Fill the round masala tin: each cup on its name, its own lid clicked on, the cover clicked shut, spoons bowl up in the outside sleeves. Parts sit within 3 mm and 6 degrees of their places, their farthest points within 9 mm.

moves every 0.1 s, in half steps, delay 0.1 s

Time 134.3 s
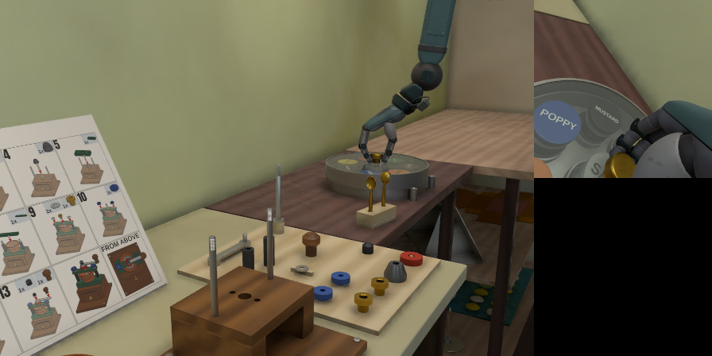C515 R569577590501600500402501522019t517529624i524566624m506561625e617438583

R501498498t500498500i500502500m500502500
R501496498t500496500i500504500m500504500
R501482498t499490500i500512500m500516500
R501464498t498480500i500523500m500523500
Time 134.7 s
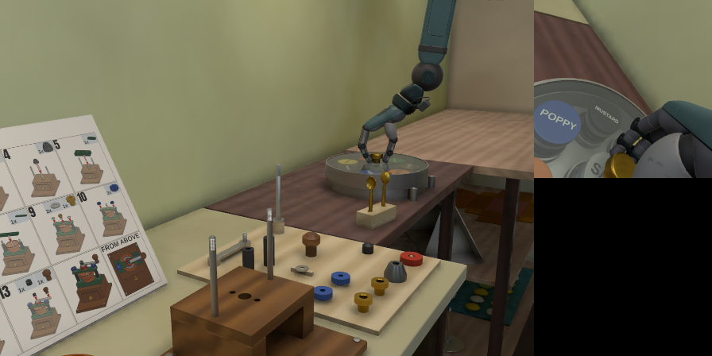C515 R569577590501600500402501522025t517526624i524569624m506564625e617438583

R503454499t498484501i500517501m500525498
R503462499t499490500i500506500m500512499
R500476500i500498500m500502500
Ri500497500
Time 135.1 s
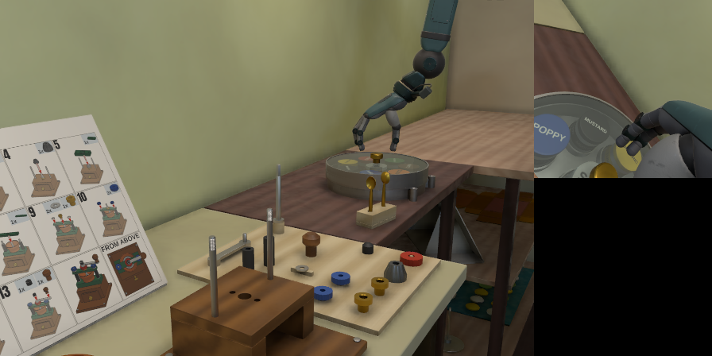C515 R569568590500600500402500521063t515510624i524586625m506588624e620431583

Rm500497501
hold
hold
Rt500498501i499503501m500495499
Rt500491501i497511501m499479489
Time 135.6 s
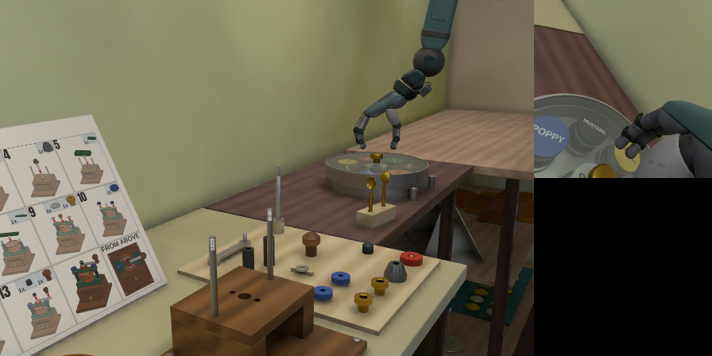C515 R569568590500600500402500521060t515509624i524584625m506585625e621430582

Rt500484500i494516500m499465472
Rt500482498i494516498m500466457
Rt500486498i494511497m501479464
hold
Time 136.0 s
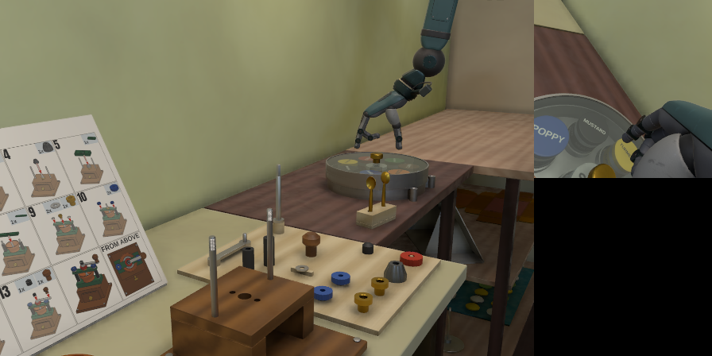C515 R569568590500600500402500521066t515493624i518602625m505547591e621430582

Ri498503499
Rm500500495
hold
Rm500500496
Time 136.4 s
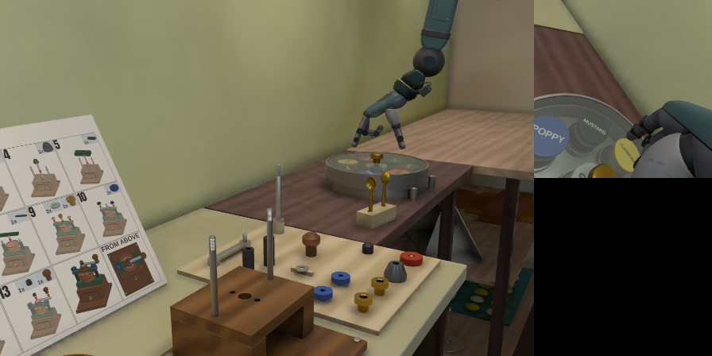C515 R569568590500600500402500521073t515487623i515606623m506543577e621430582

hold
Rm500500499
hold
Rt500504501i500494502
R497498488500496500500t500512502i500482502
R492496471500492500500t500511501
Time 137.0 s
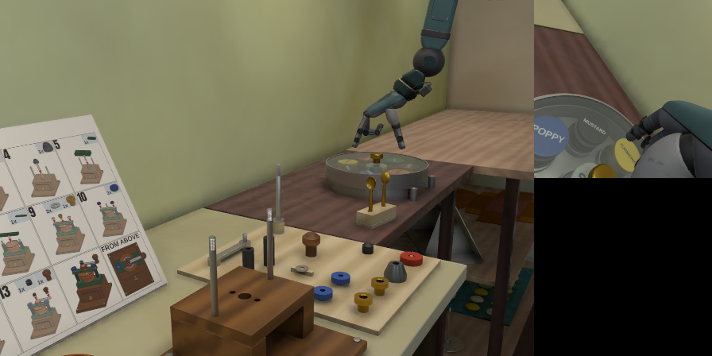C515 R569568590500600500402500521069t515489623i515603624m506543574e621430582

R485492444500486500500t500513500i500488500
R480490419500482500500t500510500i500490500
R473488400499478502500t500512500i500489500
R471486390500476500500t500514500i500489500
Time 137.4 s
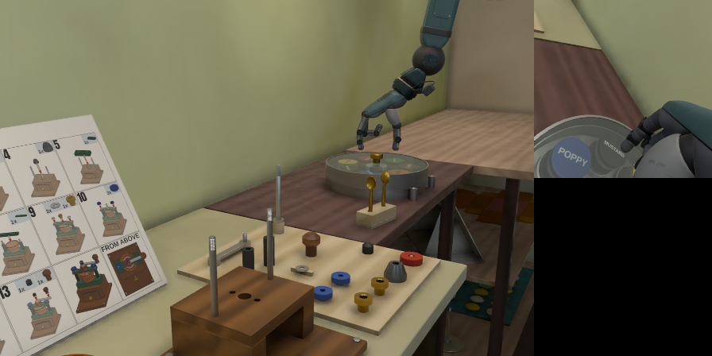C515 R566566577500600500401500511045t515504624i515585626m506543574e620429576

R471486386500474500500t500512500i500496500
R472486384500476500500t500501500i500498500
R472486384500476500500t500511499i501485498m500500499
R472486384500478500500t500502500i500497500m500500501
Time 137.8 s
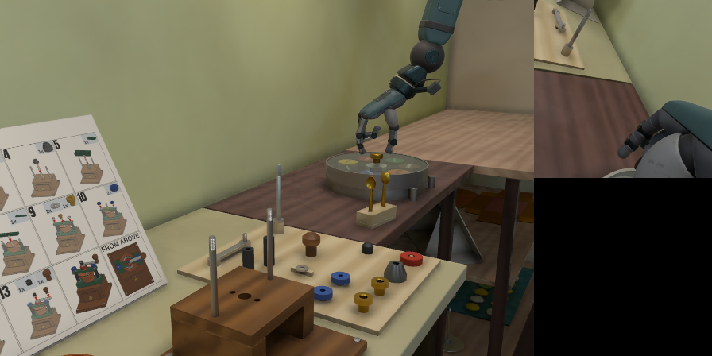C515 R560564555500600500400500493031t515515625i515577626m506543574e620429564

R472488384499478502500t500504500
R472490384499478502500m500500501
R474496389500480500500
R475500396498482499500
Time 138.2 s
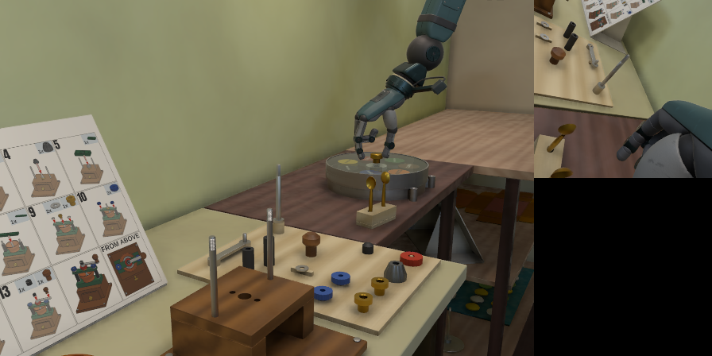C515 R555561532500600501403500477025t515519625i515574626m506543575e621430552

R481508420498488499500
R488516447499492502500
R494514475499496502500
hold
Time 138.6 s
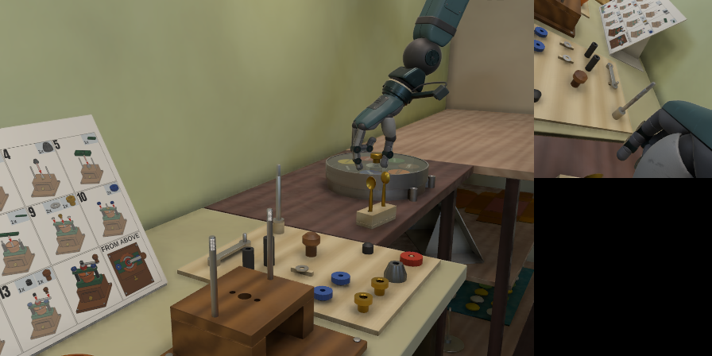C515 R551564517500600500405500469025t515519625i515574626m506543575e620434544

hold
R503500499500500500500
Rt500505500i500495500
R502508501t500506500i500494500
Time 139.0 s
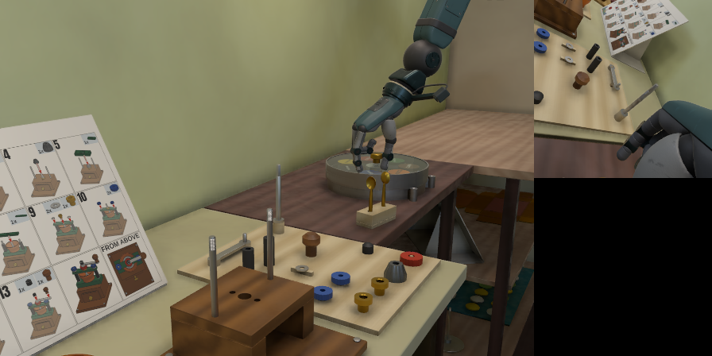C515 R551564517500600500405500469025t515519625i515574626m506543575e620435543

R502516501t500506500i500494500
R502524501t500505500i500495500
R502528501t500507498i500492498m500500499
R500526500t500502500i500498500
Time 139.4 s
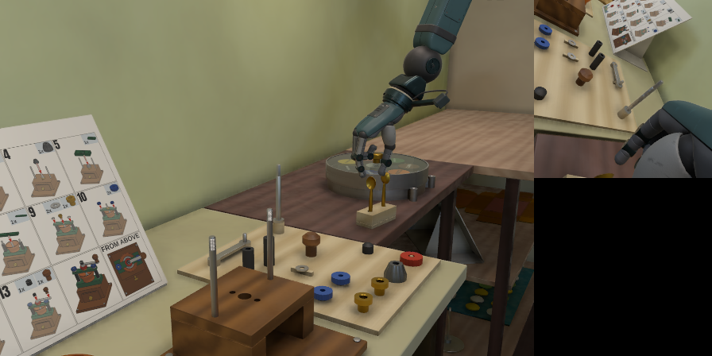C515 R552568517500600500405500469014t516526625i515567626m506543575e619437543

R500520500
R500510500
Rm500500501
hold
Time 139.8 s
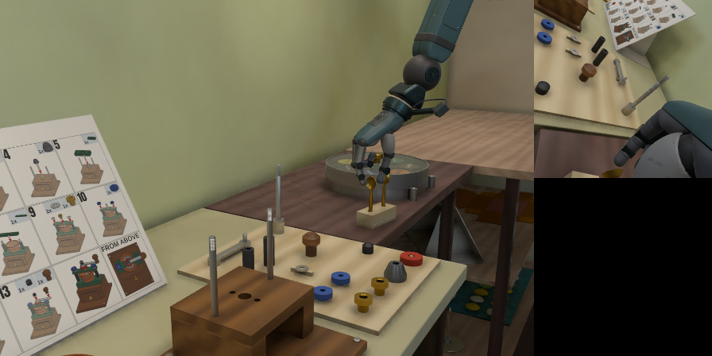C515 R552571517500600500405500469012t515528624i516566626m506543574e618441542

hold
R500502500t500505500i500494500
R500504500
Rt500505500i500493500
Rt500505500i501493500
Rt500505500i501493500
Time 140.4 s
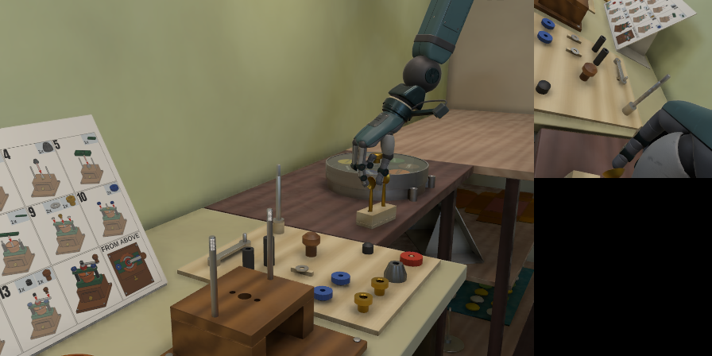C515 R552572517500600500405500469005t515532625i516561626m506543574e617441542

Rt500505500i501493500
Rt500505500i501494499
Rt499501499i500497499
Rt500505498i501494498m500500499
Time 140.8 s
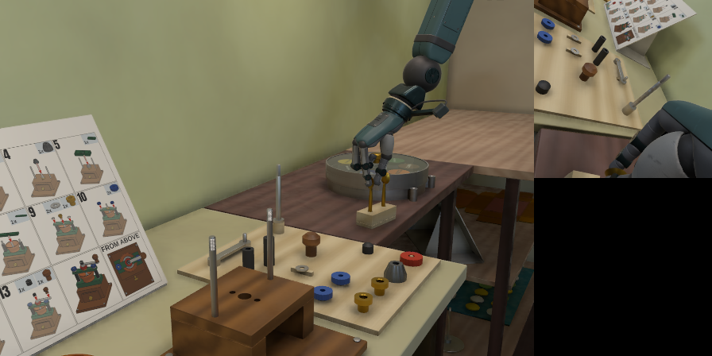C515 R552571517500600500405500469000t516536625i517554626m506543575e617441542

Rt500509497i501491497m500500497
Rt501509497
Ri501491497m500500497
Rm500500497
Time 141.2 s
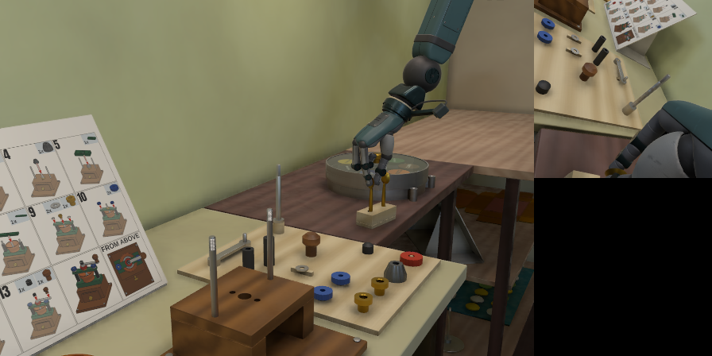C515 R552572517500600500405500469000t515537624i516553626m506543572e617441542

Rm500500497
Rm500500497
hold
Rm500500497
hold
Rm500500497
R502496501
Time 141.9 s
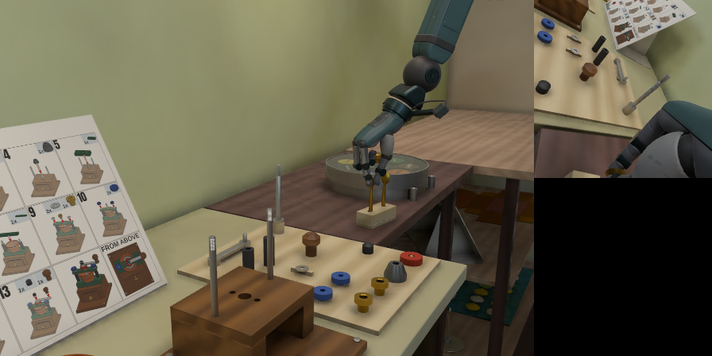C515 R552572517500600500405500469000t515537624i516553626m506543566e617441542

R502484501m500501497
R501466503
R503438504
R505416507
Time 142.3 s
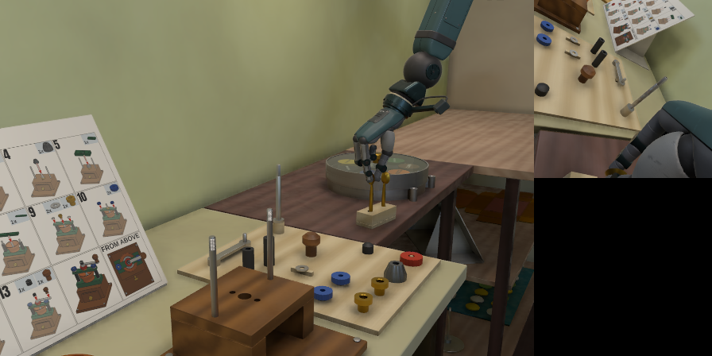C515 R552568517500600500405500469000t515537624i516553626m506544563e619439543

R514404516500502500500
R523404527500504500500
R532424540501506498500
R541450549501508498500
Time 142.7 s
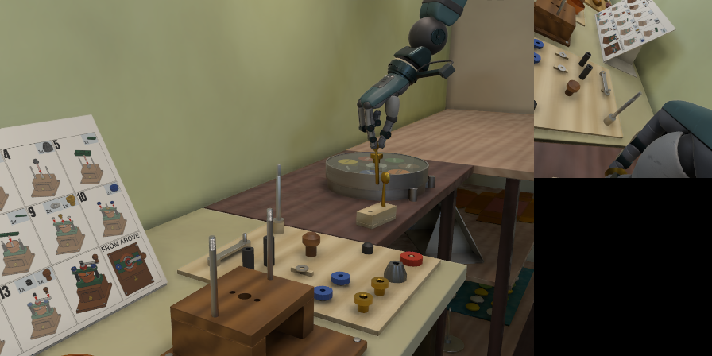C515 R554550520499600500405499470000t515537624i516553626m506544563e627424546

R551484560501510498500
R559508571500512500500
R564528578500514500500
R565538581500514500500
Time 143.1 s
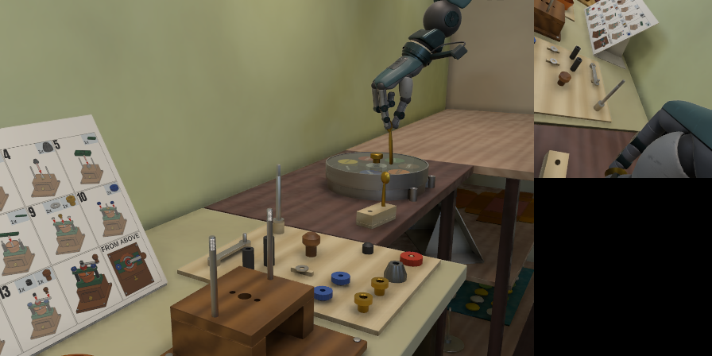C515 R564545532500600500403500477000t515537624i516553626m506544563e633415552

R564544583501516498500
R563546580501516498500
R559548575500516500500
R552550566500514500500
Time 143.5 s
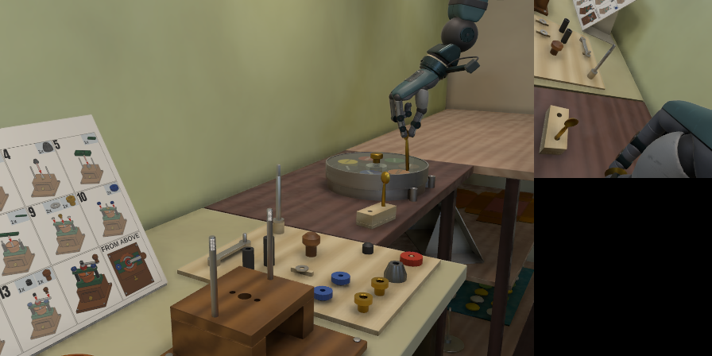C515 R577553548500600500401500488000t515537624i516553626m506544563e630416559

R537546547501510498500
R520536528501506498500
R507520512
R502508505
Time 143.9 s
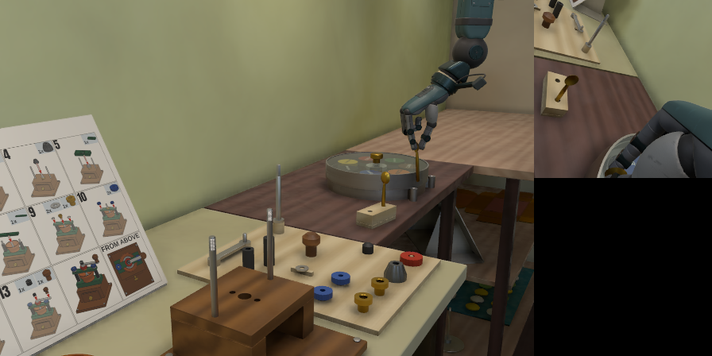C515 R585562558500600500400500495000t515537624i516553626m506544563e625422564

hold
hold
R496502500
R492506498
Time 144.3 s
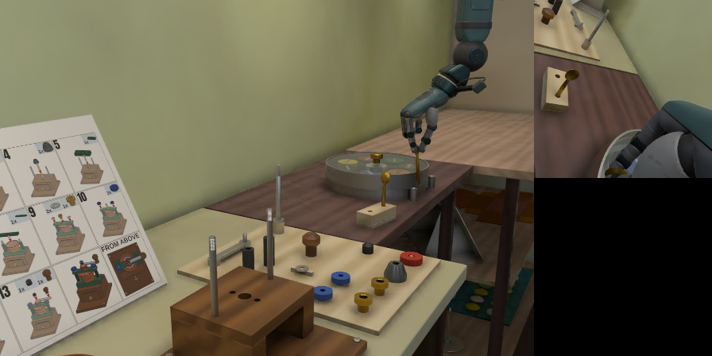C515 R585564558500600500400500496000t515537624i516553626m506544563e624423564

R490512497
R492518498
R497522501
R502522501
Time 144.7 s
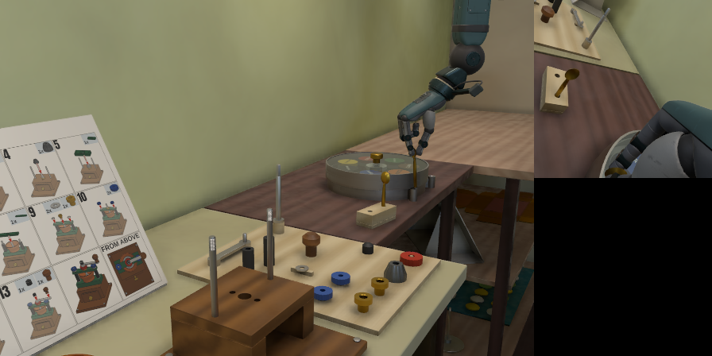C515 R584566558501600500400501496000t515537624i516553626m506544563e622426564

R506522501
R508520502
R505516503
R504510502
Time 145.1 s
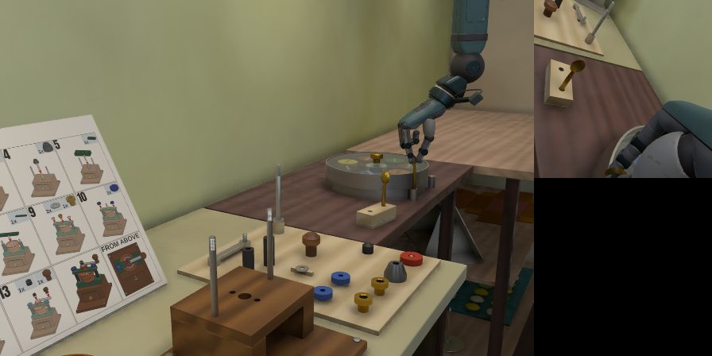C515 R584570558500600500400500496000t515537624i516553626m506544563e620430564

R502504501
hold
hold
R500502500t501504499i501496499
Rt500501500i500499500
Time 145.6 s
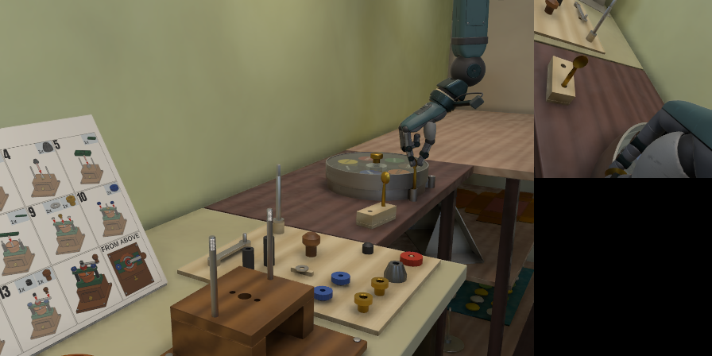C515 R585572558500600500400500496000t515537624i516553626m506544563e619431564

Rt500498500i500502500
Rt500496500i500504500
Rt500489500i499513499m500499503
Rt500479499i498527498m500500506
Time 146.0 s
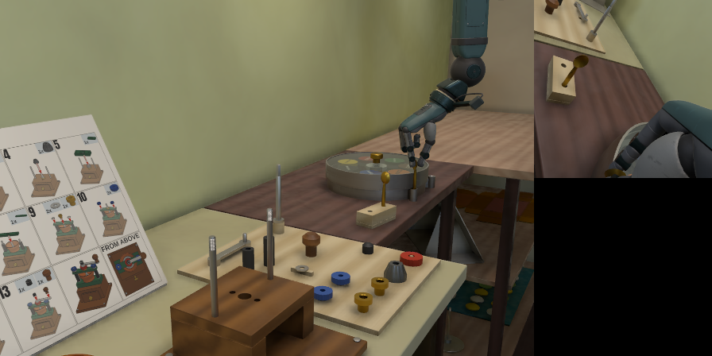C515 R585572558500600500400500496000t515534624i516554626m506544563e619431564

Rt500484500i498525499m500499508
R500498500t500493500i500511499
R495486496500498500500m500500505
R490474488500496500500m500500503
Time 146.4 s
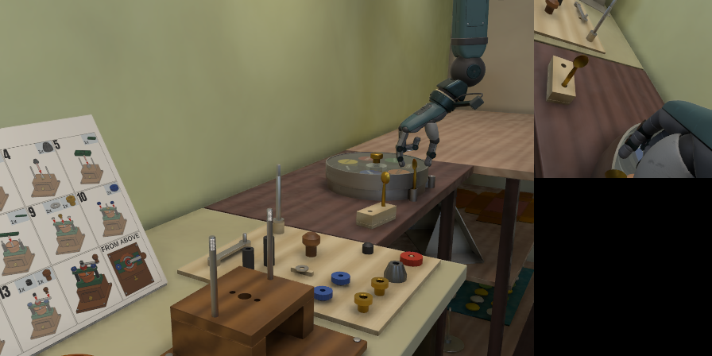C515 R585572558500600500400500496029t515517624i515578626m506543570e619431564

R475464465504488502500i500498500m500500503
R460464445506478501500
R450470433511470501500
R448480428513466502500
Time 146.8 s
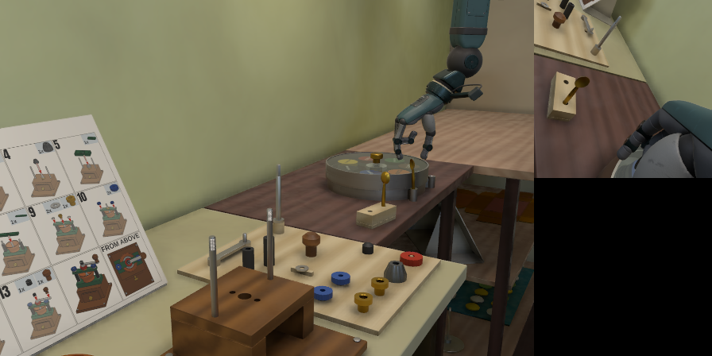C515 R580566552500600502401500487025t515519624i515575625m506543574e622426560

R448486428513466504500
R449490426513466504500
R447494425511468505500
R449498426509472504500
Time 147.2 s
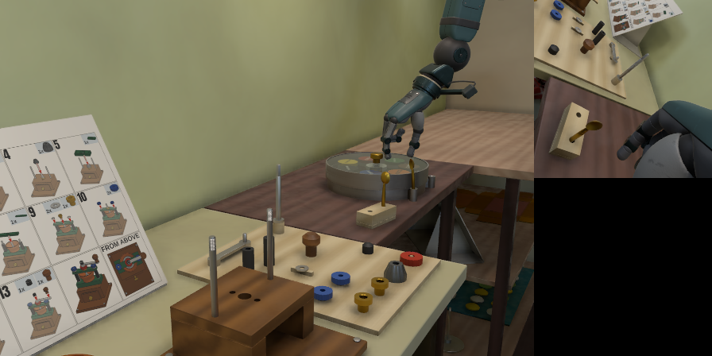C515 R569562538496599511407500464025t515519624i515575625m506543574e624426552

R461504443505482503500
R474508463502490501500
R489508481
R497504492499498502500
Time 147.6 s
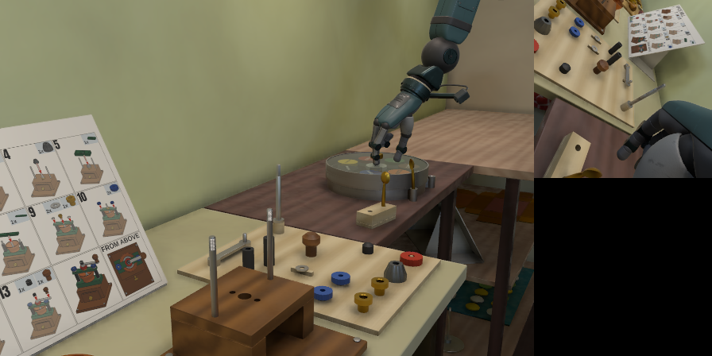C515 R561563527492598515413501451025t515519624i515575625m506543574e623430546

hold
hold
R500510500t500505500i500495500
R498522499
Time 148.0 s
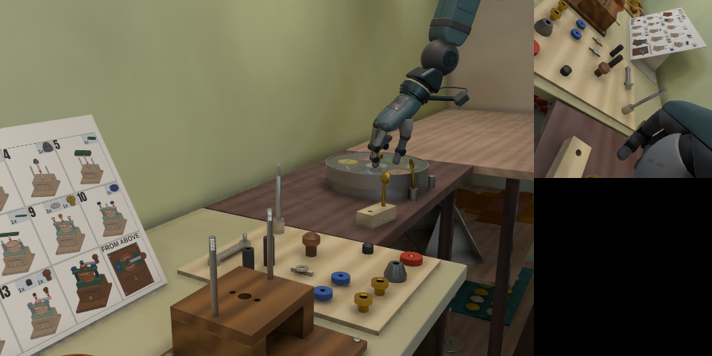C515 R560563525491598515413500450025t515519624i515575625m506543574e622430546

R498530499i500495500
R500530500t500504500i500495500
R500526500t500504500i500495500
R502520501t500504500
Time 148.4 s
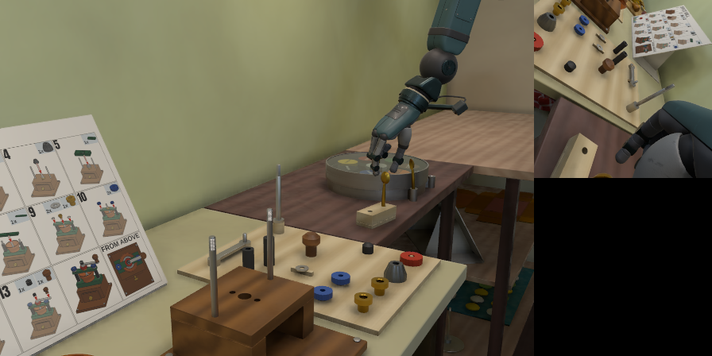C515 R560569525491598515413500450017t516524624i515569626m506543574e620435545

R500510500t500504499i500496499
Rt500512497i501487497m500500498
Rt500504499i500495499m500501500
Rt500509498i501491498m500500498
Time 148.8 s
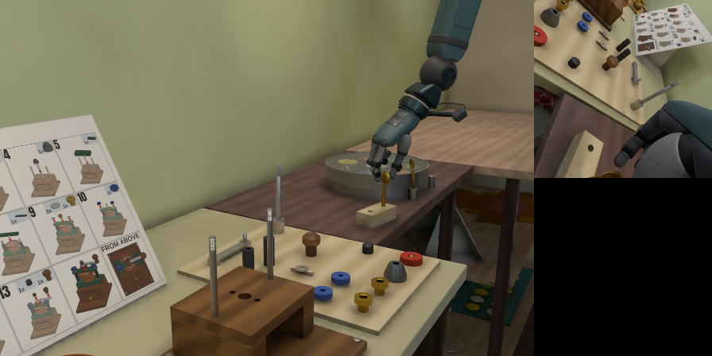C515 R560571525491598515413500450008t516530624i516563625m506543574e619437544

Rt500499502i500501502m500500501
R500502500
Rt500499502i500501502
Rt499504500i500496500
